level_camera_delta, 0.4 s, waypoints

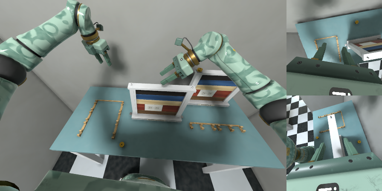R 95 278 371, -71 71 5, 7 0 100, 60. L -211 264 490, 10 97 20, 89 0 -45, 50. Base. Camera 625, 0 74 68, 100 0 0

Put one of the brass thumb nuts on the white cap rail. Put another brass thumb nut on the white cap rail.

R500494501500500500500 L500500500
